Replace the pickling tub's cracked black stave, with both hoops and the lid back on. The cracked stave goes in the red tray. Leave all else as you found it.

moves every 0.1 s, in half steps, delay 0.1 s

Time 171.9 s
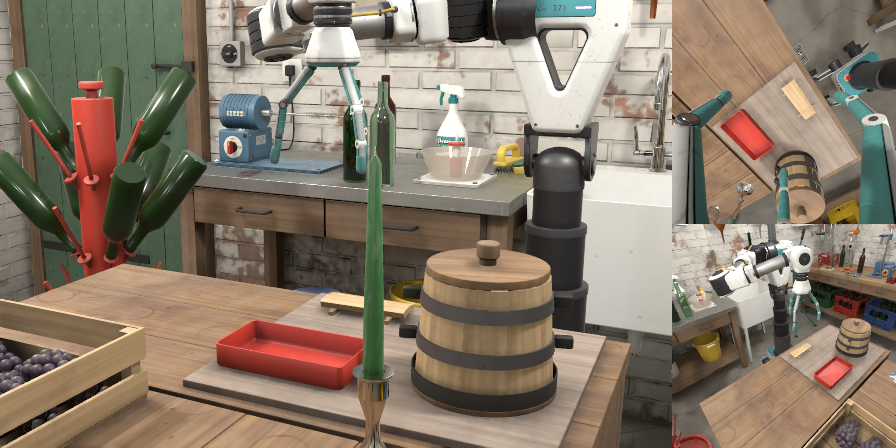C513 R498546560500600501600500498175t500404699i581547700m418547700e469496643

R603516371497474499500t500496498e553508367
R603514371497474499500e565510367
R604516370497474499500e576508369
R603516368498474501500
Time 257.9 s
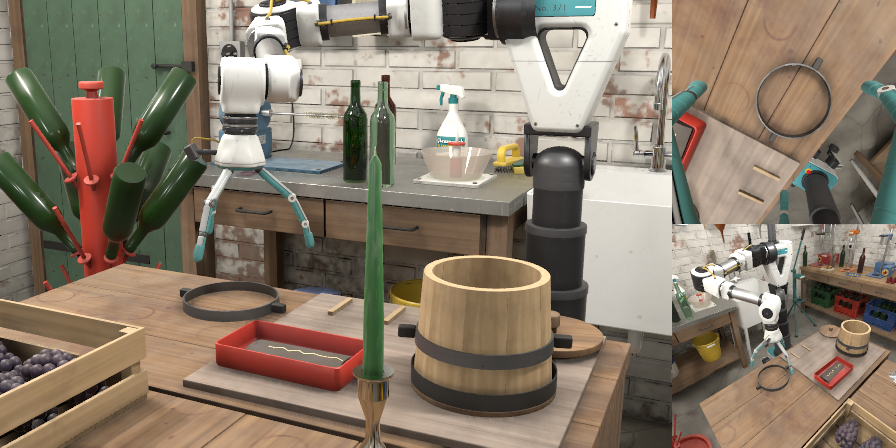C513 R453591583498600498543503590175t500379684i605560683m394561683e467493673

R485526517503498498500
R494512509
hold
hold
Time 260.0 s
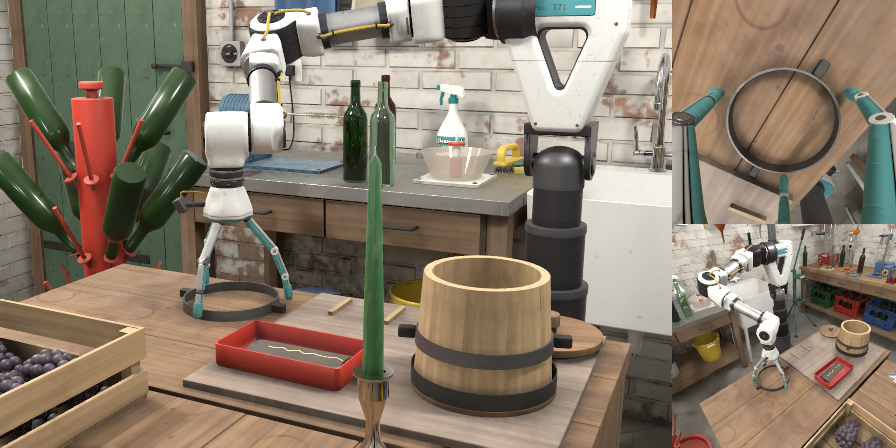C513 R449612586500600500542500591175t500399697i587550697m414550698e467499667

Rt500512501i489494501m510494501
Rt500512500i490494500m510494500
Rt500504501i495497502m506496502
Rt500514505i480488506m521487506
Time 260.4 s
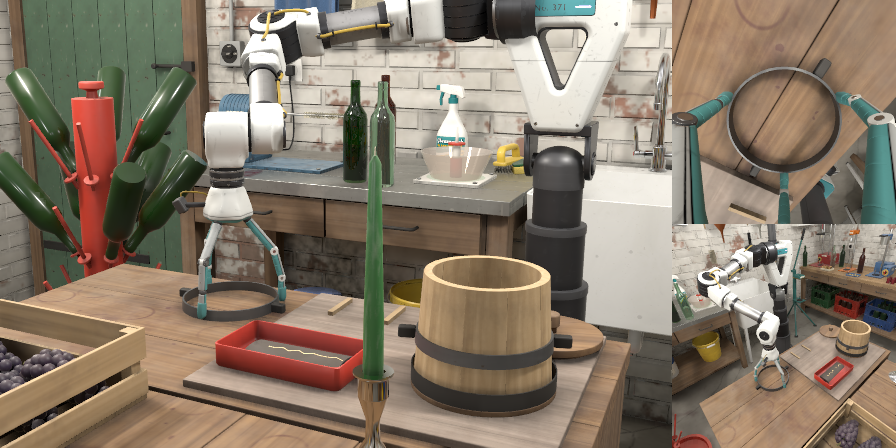C513 R449612586500600500542500591167t500410698i578545698m422545698e467499668

Rt500526507i464479507m536478507
Rt500531505i458476505m541476505
R503492501
R503480501t500530505m541476505
R506450498i459475505
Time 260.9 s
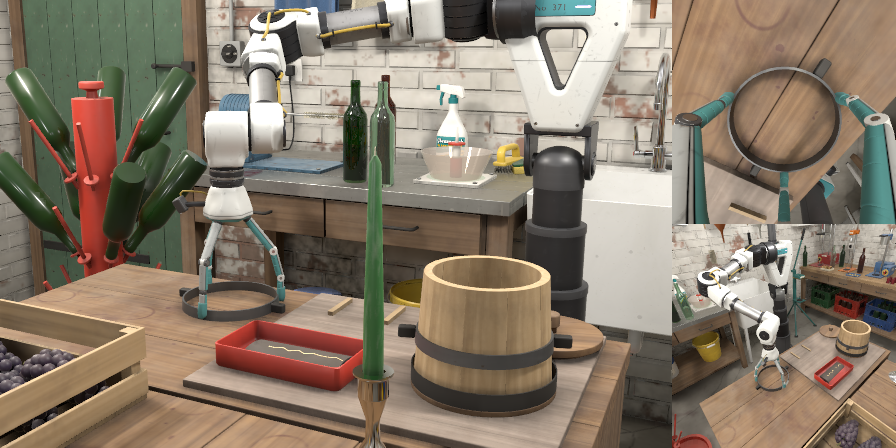C513 R449612586500600500542500591164t500412700i576545700m424545700e467499668

R512420492
R536396470500498500500
R561388447500494500500
R587394421500492500500
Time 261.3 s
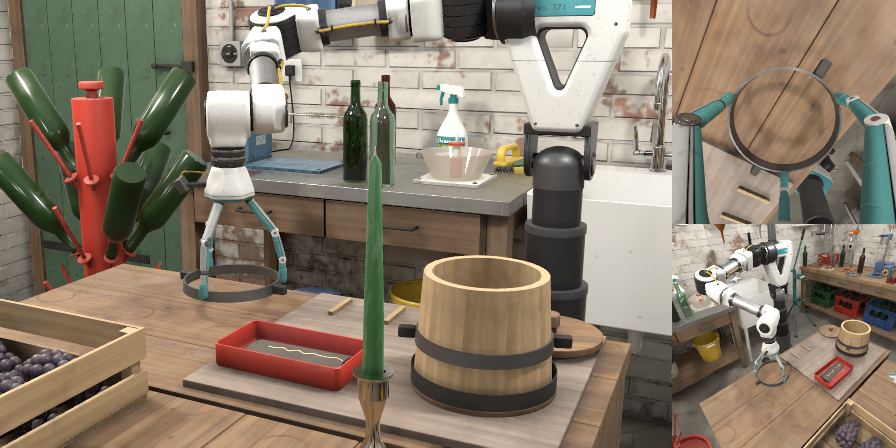C513 R451601584500600500541500591164t500412700i576545700m424545700e467496670

R600406408500492500500e497482436
R607416404502492499500e500484417
R608418401502492499500e503482408
R609422400502490499500e508484398
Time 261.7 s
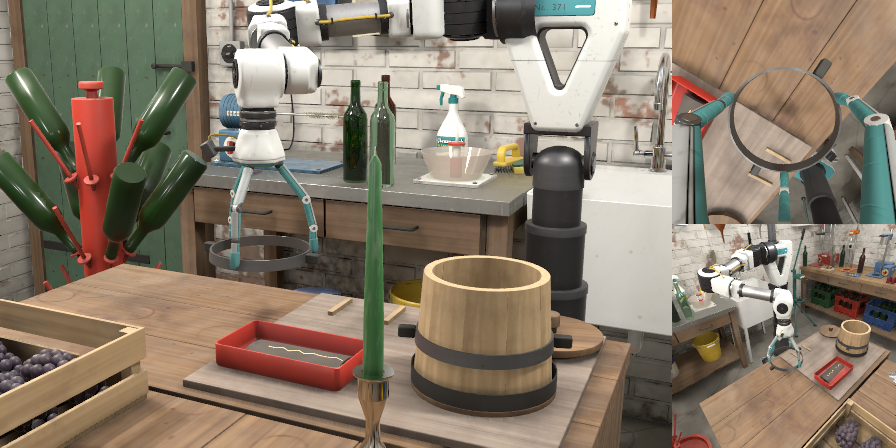C513 R467584569500600500537501593164t500412700i576545700m424545700e467493660

R611426399500490500500e513484394
R613432398500490500500m542476505e520484390
R614438397500492500500e528484387
R617446393499492498500e539486378
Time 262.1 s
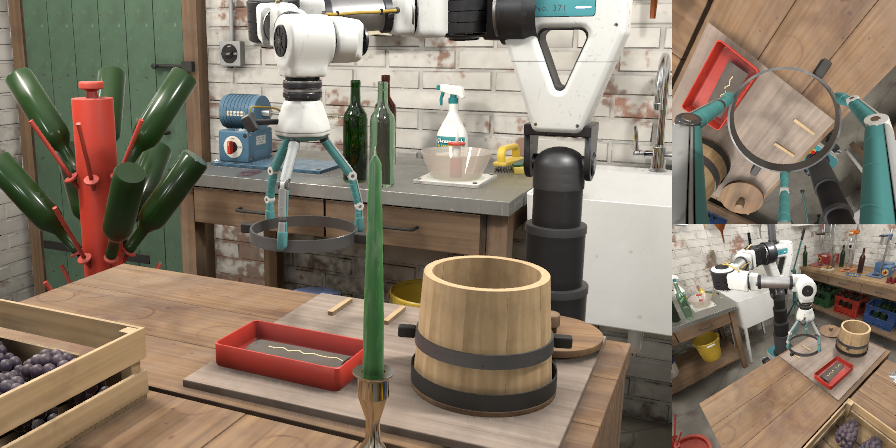C513 R486571551500600500531500595164t500412700i576545700m424545700e469490641

R620456391499490498500e545488381
R620468391500490500500e556492379
R620476391498490501500e567494374
R622478389498490501500e576494381
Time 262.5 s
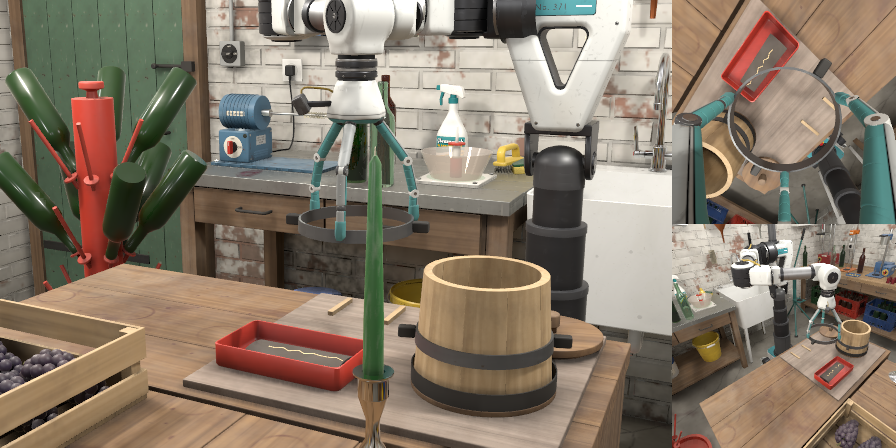C513 R507564532500600501526499597164t500412700i577545700m424545700e477487619

R622484389497490499500e586496381
R618486392497490499500
R613490398497490499500t500528505i458476505m542477505
R599498413
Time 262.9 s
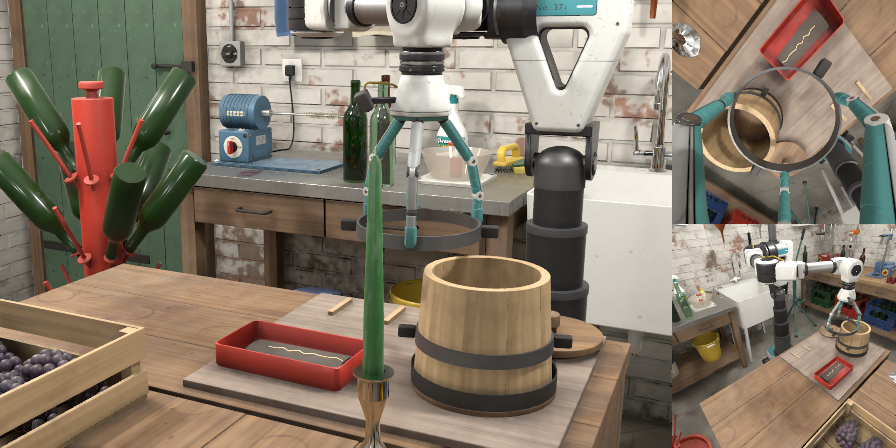C513 R527561512500600500520500598164t500412700i577545700m424545700e492486597

R581508430498496501500
R558516449
R540518465
R523514481
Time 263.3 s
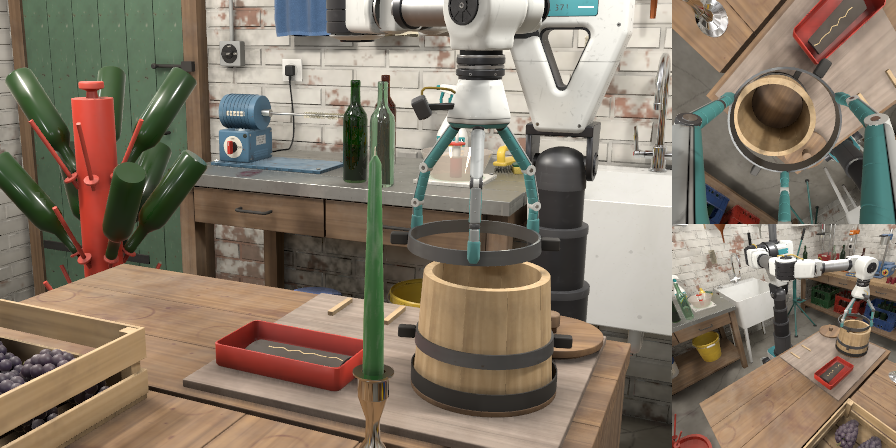C513 R543563498500600500517500599164t500412700i577545700m424545700e508488584

hold
R506500498
hold
hold
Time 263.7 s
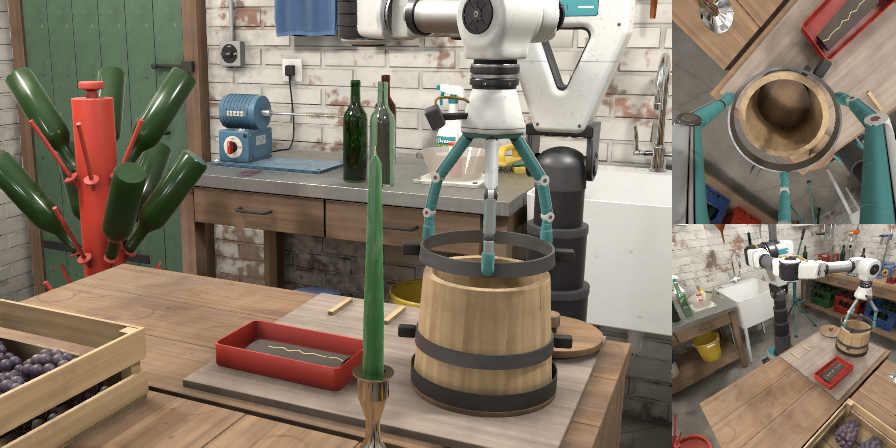C513 R545565495500600500517500599164t500412700i577545700m424545700e511489582

hold
hold
Ri458477505
R504498502
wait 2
R501516502e503504498
R501536502
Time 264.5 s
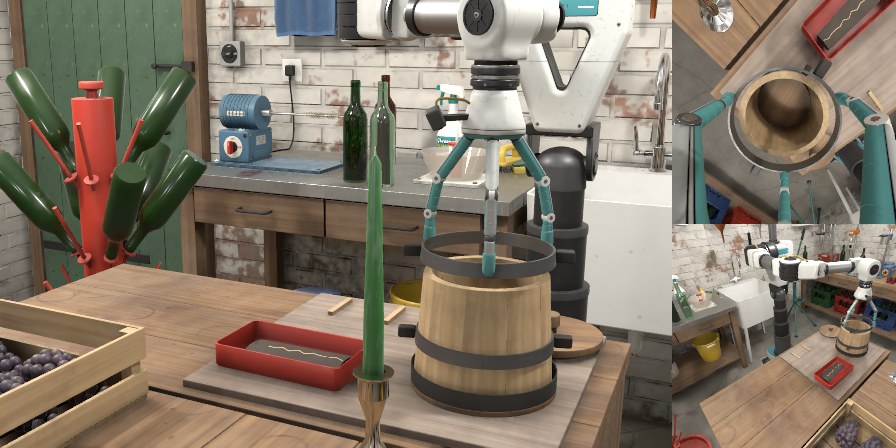C513 R546565496500600499517501599164t500412700i576545700m424545700e511489582

R501550502
R503552501
R503546501
R504542502
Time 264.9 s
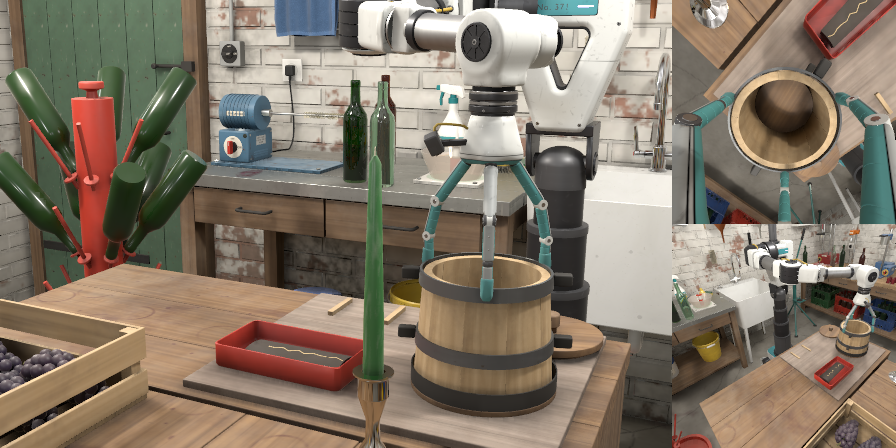C513 R545574496500600500517500599164t500412700i576545700m424545700e511493582

R503532501
R503528501
R502524503
R502522503
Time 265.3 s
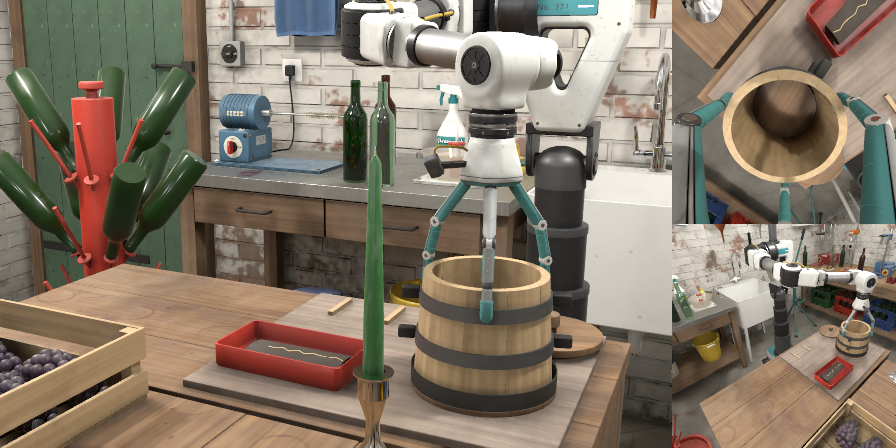C513 R545580495500600499517501599164t500412700i577545700m424545700e512496581

R502524503
R501522502
Rt500529505i459475505m540475505
hold
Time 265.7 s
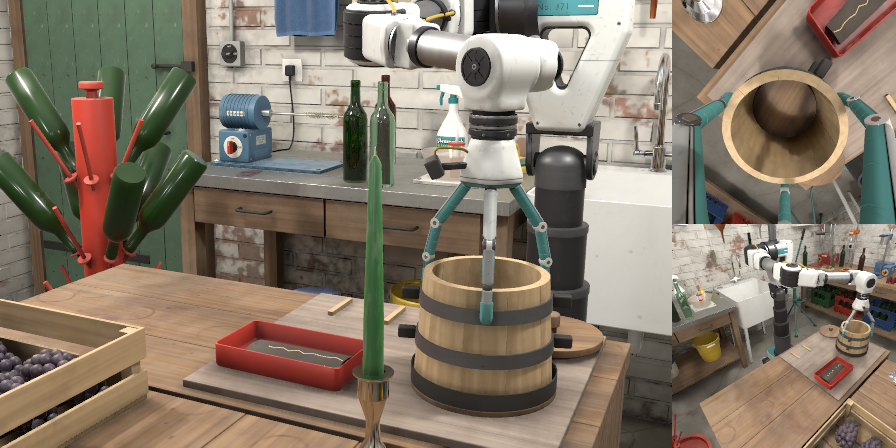C513 R545580495500600499517501599164t500412700i577546700m424546700e513497581

hold
R502520503t500515503i480488504m520488504
R502518503t500501500i500501500m500501500
R502516503t500499500i501500500m499501500
R502508503t500499500i501501500m499501500
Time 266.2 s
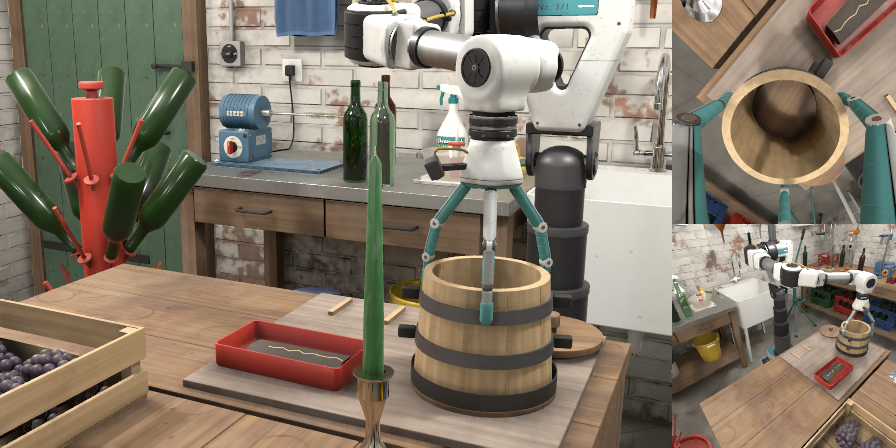C513 R545581495500600499517501599167t500411700i578546699m423546699e513498581

R503496505500500500500t500499501i501500501m499500501
R503492505t500499501i501501501m499501501
R502488503t500492499i506503499m493503499
R501482502t500489497i507503497m492504497
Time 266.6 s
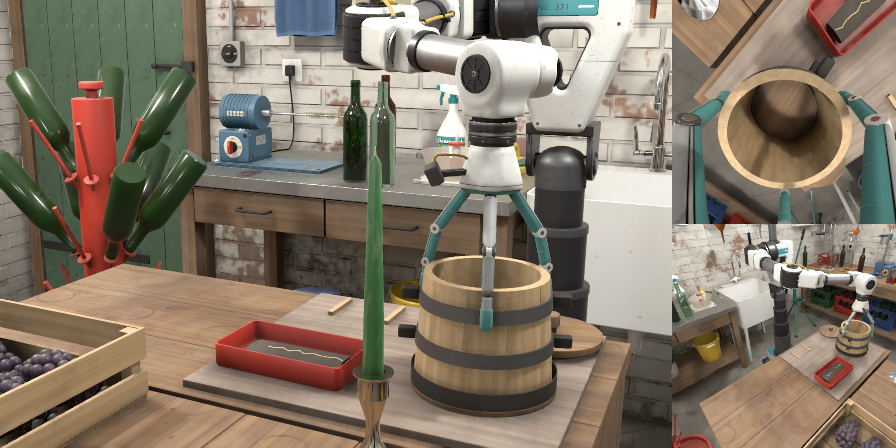C513 R545582495500600500517500599173t500407700i580547700m420547700e513498581

R503458501e497476499
R503436501t500497498i503501498m497501498e496462498
R503414501
R504412502t500502500
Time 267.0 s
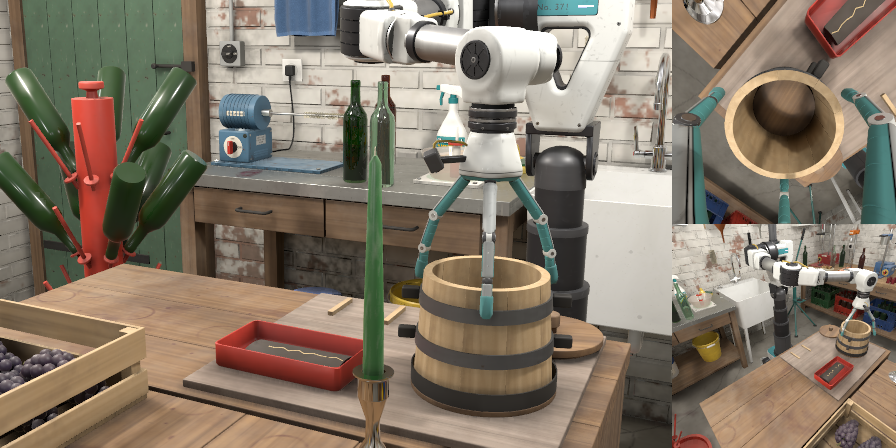C513 R545576495500600500517500599175t500397697i587550697m413551697e512494581

R504420502t500501500
R503440501
R504462502
R503480501
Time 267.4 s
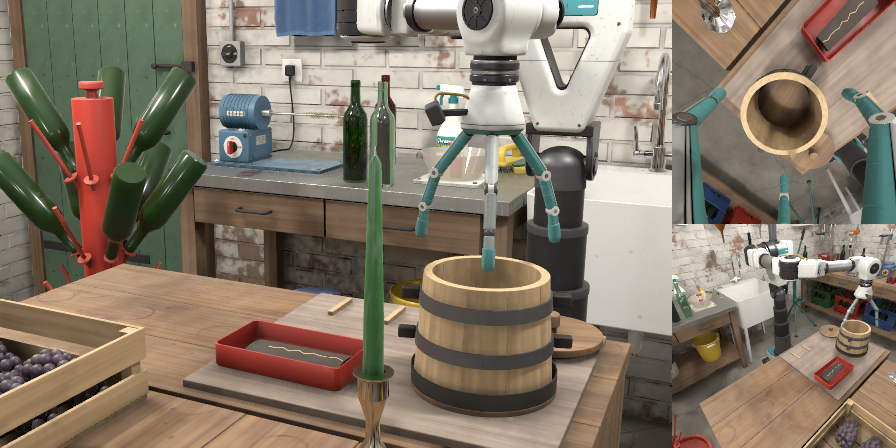C513 R545563496500600500517500599175t500399697i587551697m412551697e511487582

hold
R503496501
hold
hold
R524498527t500505503i497498503m504497503
